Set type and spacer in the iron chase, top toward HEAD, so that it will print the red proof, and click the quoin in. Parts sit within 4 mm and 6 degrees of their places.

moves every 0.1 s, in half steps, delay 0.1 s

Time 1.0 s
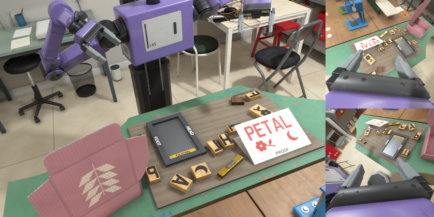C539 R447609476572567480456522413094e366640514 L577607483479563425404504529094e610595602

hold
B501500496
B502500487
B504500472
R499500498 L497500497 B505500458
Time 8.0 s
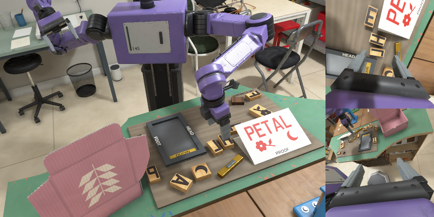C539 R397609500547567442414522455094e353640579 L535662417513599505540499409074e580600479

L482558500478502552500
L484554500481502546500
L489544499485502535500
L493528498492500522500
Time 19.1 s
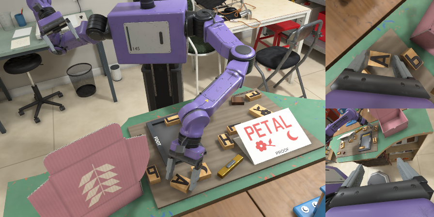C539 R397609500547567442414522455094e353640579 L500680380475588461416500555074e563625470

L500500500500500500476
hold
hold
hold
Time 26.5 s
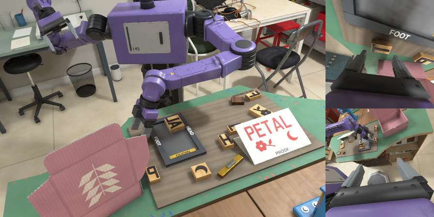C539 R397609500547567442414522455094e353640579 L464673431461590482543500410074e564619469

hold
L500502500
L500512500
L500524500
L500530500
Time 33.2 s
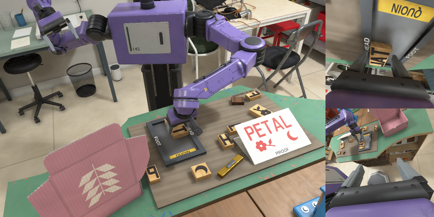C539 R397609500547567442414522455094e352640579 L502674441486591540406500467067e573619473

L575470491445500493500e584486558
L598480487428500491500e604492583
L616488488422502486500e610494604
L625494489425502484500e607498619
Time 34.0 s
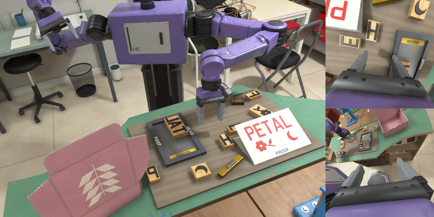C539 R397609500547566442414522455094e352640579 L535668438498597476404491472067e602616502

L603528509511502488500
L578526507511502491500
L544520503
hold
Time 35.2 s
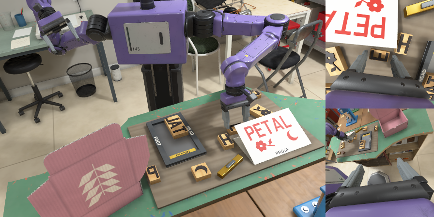C539 R397609500547567442414522455094e352640579 L556677439506598480403500474067e607616514

L500516500
hold
L501504502
hold
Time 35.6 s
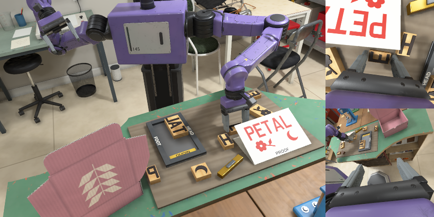C539 R397609500547567442414522455094e352640579 L556681439506598479403500474067e607616514

L500502500500500500483
hold
L500500500
hold
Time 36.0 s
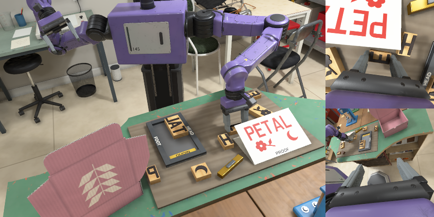C539 R397609500547567442414522455094e352640579 L556681439506598479403500474059e607616514

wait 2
L500486500
L499472498500496500500
L495460497497482505500
L488458494490466510500
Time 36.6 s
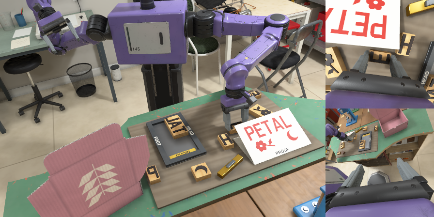C539 R397609500547567442414522455094e352640579 L556678439506598479404500473059e607616514

L475460492485446517500
L464460488482432522500
L456468487481424528500
L452474485483422530500
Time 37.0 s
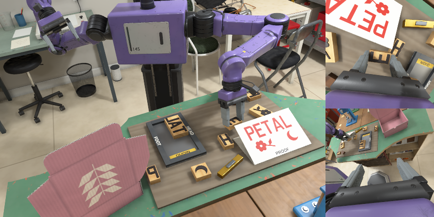C539 R397609500547567442414522455094e352640579 L552671438503596473418487444059e607615514

L452482485484422531500
L452484485487422531500
L453488487489422534500
Re502500499 L454490488492422535500e487506472
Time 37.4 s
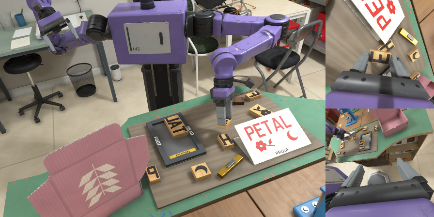C539 R397609500547567442414522455094e352640579 L544668435501594465456469416059e606615511

L454494491498422535500e485510469
L454494491501422536500
L456496490505420535500
L456498490509420534500
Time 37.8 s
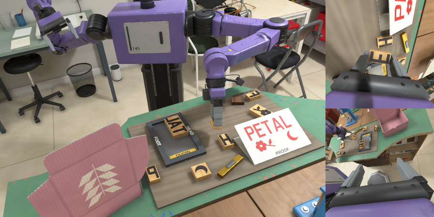C539 R397609500547567442414522455094e353640578 L536666433498593463506463407059e604616505

L455500493514422533500
L457500494518422532500
L455500495521422529500
L457502494523422525500
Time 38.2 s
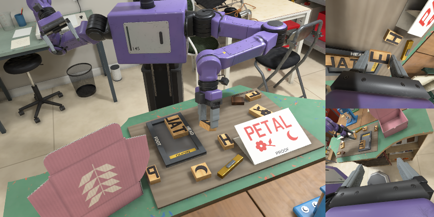C539 R397609500547567442414522455094e353640579 L529666432497595468549474417059e599616498

L455504495528422521500e462500451
L456504497531422519500
L455504498533422515500
L455506498534422511500
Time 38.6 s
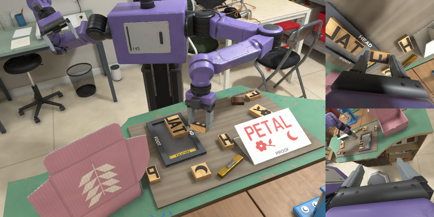C539 R397609500547567442414522455094e353640578 L520667431495599484587497452059e593615489

L453508497536422507500e444488450
L452510498538422505500e440490451
L451512496538426500500e441494456
L452514498536432497500
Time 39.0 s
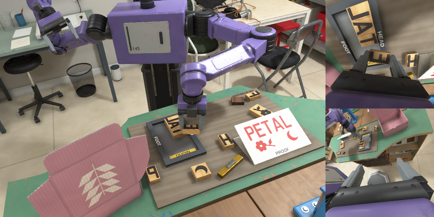C539 R397609500547567442414522455094e353640578 L512669431494600504600506497059e584613480

L459514497529444494500
L467512498522456495500
L482508500513474497500
hold
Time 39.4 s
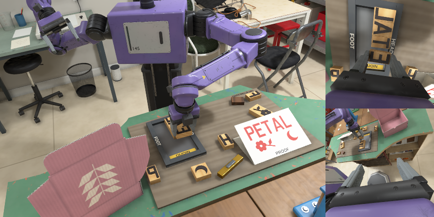C539 R397609500547567442414522455094e353640579 L505671430493598519595501531059e574612474

hold
hold
L502512499500500500500
L502526499
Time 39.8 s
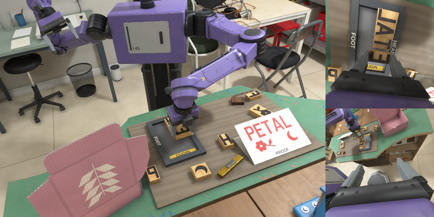C539 R397609500547567442414522455094e353640579 L505671430493598520594500533059e573611473

L502536499
L502534499e499518498
L501528502e501518502
L501520502e500514500
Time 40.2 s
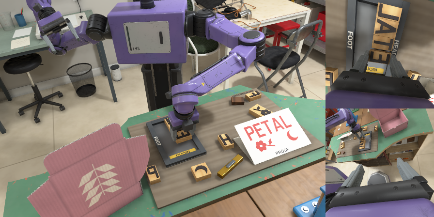C539 R397609500547567442414522455094e353640579 L505677430493598521594500533059e572613473

L504514505e505512503
L504508505e504504502
L502506506
hold
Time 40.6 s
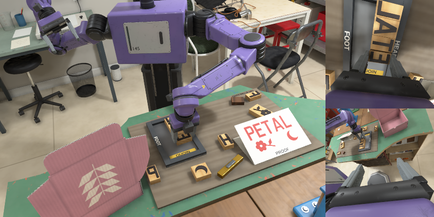C539 R397609500547567442414522455094e353640578 L505679431493598520594500533059e573616473

hold
hold
L500502500500500500510
L500502500500500500508
hold
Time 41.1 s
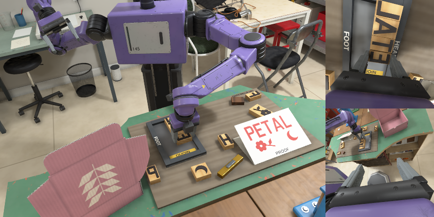C539 R397609500547567442414522455094e353640578 L505679431493598520594500533059e573615473

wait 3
L500490500
L500480500
L500468500
L499462498
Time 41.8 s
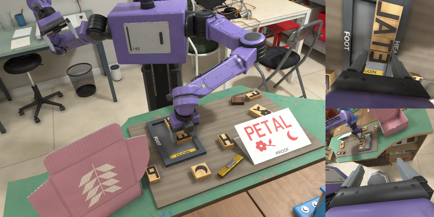C539 R397609500547567442414522455094e353640578 L505679431493598520594500533067e573615473

L489460483490500500500
L477462465476498502482e496488498
L458470439457498501500e487496493
L446478418444498501500e477504488
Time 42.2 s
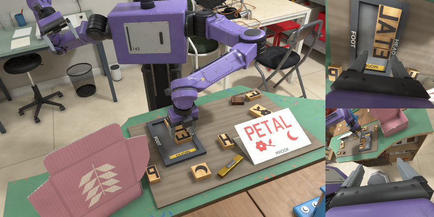C539 R397609500547567442414522455094e353640578 L504672428493599515594502533052e573612473

L436486405438500499500
L434492399438500494500
L434498399445500486500e428502471
L435502401452498479500e404500467
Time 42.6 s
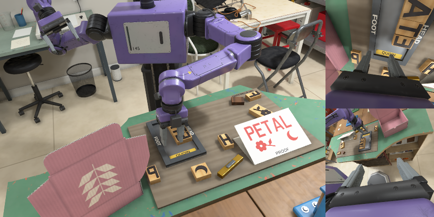C539 R397609500547567442414522455094e353640579 L494669413493598482594512532049e567612470

L436510405464498475500e389504472
L441516414473498473500e377508476
L452520431483498475500e386516484
L464520449488498482500
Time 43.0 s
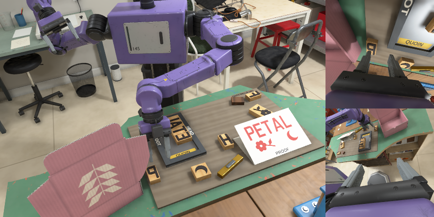C539 R397609500547567442414522455094e353640578 L483670397507591460595506530049e549612465

L482514471
L493508488
hold
hold
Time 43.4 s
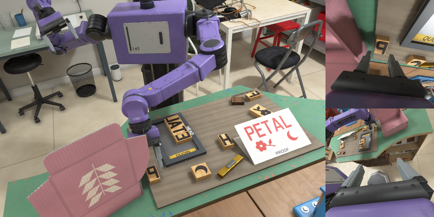C539 R396609500547567442414522455094e353640578 L478673390514589456595500531049e537614464

hold
L500512500
L500524500
L500534500
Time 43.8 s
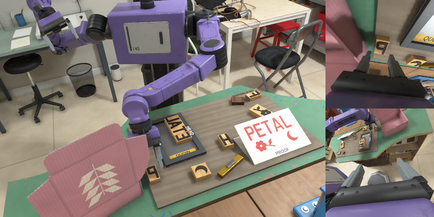C539 R397609500547567442414522455094e353640578 L478673390514588455595500531049e537614464

L500532500
L500524500
L500516500
hold
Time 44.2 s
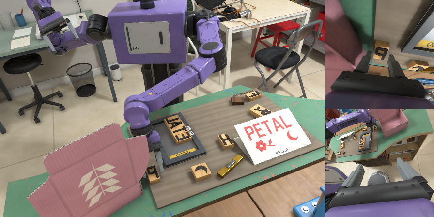C539 R397609500547567442414522455094e353640578 L478679390514588456595500531049e536616464

L500504500
hold
L500500500500500500476
L500500500
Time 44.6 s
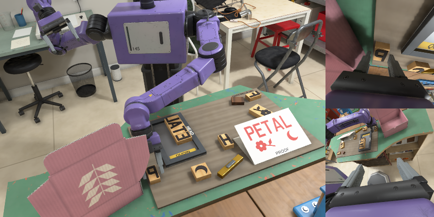C539 R397609500547567442414522455094e353640578 L478680390514588455595500531049e536617464

hold
hold
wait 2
L500486500
L501472502500502500500
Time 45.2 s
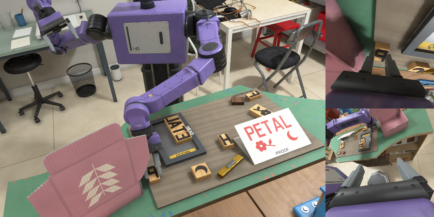C539 R397609500547567442414522455094e353640578 L478680390514588455595500531034e536617464

L508454506503516497500e524484498
L517446515505534496500e554484500
L533446528508558494500
L546454540509574495500
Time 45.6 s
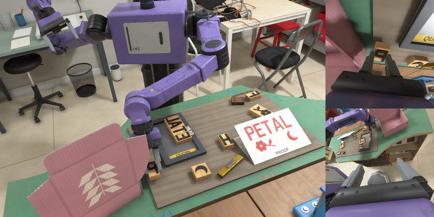C539 R396609500547566442414522455094e353640578 L479674391512589455597499523034e540615464

L556468550509584495500e624496523
L556478553509586495500e622510532
L556490553507588497500
L556494553506588498500
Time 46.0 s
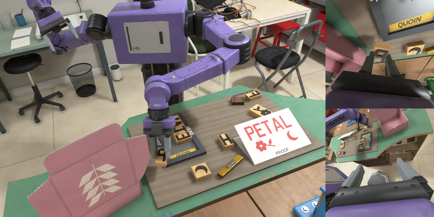C539 R397609500547566442414522454094e353640579 L487667399494591458597496477034e561613468

L557500554504588502500
L557504557502588506500e591524555
L557510557500584510500e584530558
L555516555500580513500e574532559
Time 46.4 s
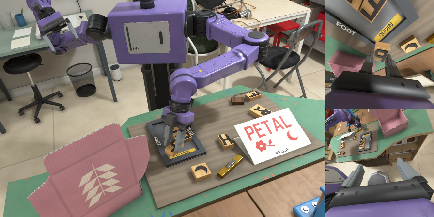C539 R397609500547566442414522455094e353640578 L497666408474591468572497431034e578616476

L549518548499566511500
L539520538498550510500
L525514524499528506500
hold
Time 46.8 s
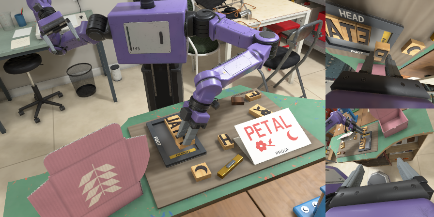C539 R397609500547567442414522455094e353640578 L506669416458589482538499408034e589620485

L503502503
hold
hold
L498514501
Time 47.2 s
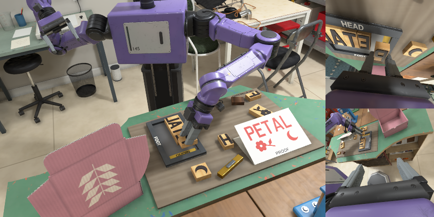C539 R397609500547567442414522455094e353640578 L507670418456588484533500406034e590621486

L497528503
L497538503
L498534501
L501528502
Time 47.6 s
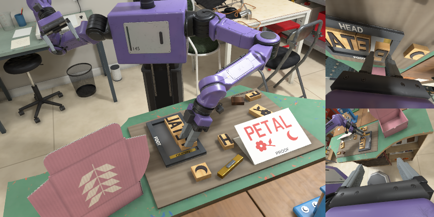C539 R397609500547567442414522455094e353640578 L507674418456588484534500406034e590622486

L503520503
L504514505
L502508506
hold
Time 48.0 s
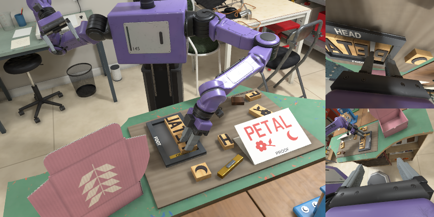C539 R397609500547567442414522455094e353640578 L507678418456588484534500406034e590623487

L500502503
L501502502500502500500
hold
hold
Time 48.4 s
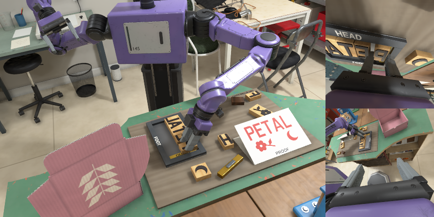C539 R397609500547567442414522455094e353640578 L507679419456588484533500406034e590623487

L500502500500500500500
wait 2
L500502500500500500510
L500502500500500500504
L500500500
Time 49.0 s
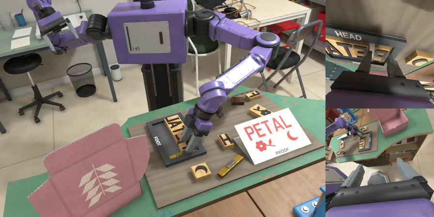C539 R397609500547567442414522455094e353640578 L507679419456588485533500406043e590623487

hold
hold
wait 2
L500492500
L500482500
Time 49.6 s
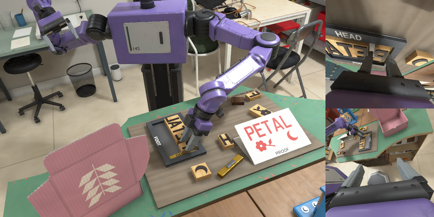C539 R397609500547567442414522455094e353640578 L507679419456588485533500406038e590623487

L500470500e500498500
L500462497499500498500
L508460481495498491500
L516462456492498481526
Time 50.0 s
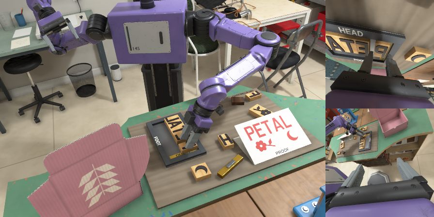C539 R397609500547567442414522455094e353640579 L507675419456588484533500406038e590622487

L526474424490498469500
L533486401494500464500
L535502391504502471500e422492439
L532514397515504483500e411500438
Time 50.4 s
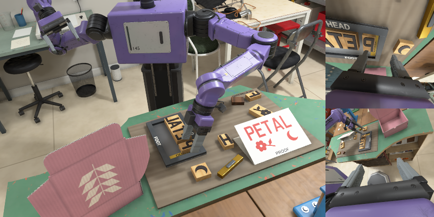C539 R397609501547567442414522455094e353640579 L511669408469593480533491406064e585619481

L524524419520504496500e417514452
L516524441518504500500
L510520468
hold
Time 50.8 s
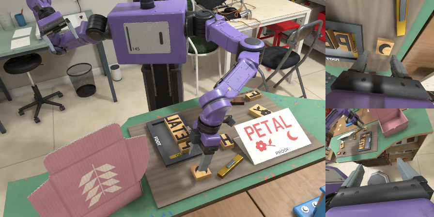C539 R397609500547567442414522455094e353640578 L515672393475596490530498405064e570620472

L503504497500500500500
hold
hold
L500514500
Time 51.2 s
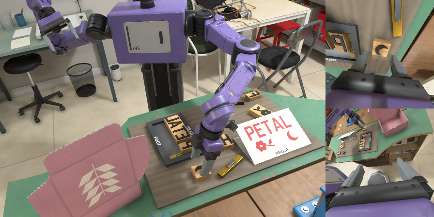C539 R397609500547567442414522455094e353640579 L516674391475596492530500404064e567620471

L500526500
L502534499
L502532499
L502524499
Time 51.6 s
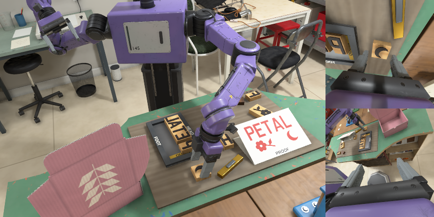C539 R397609500547567442414522455094e353640579 L516677391475596492529500404064e567621471

L500518500
hold
hold
hold
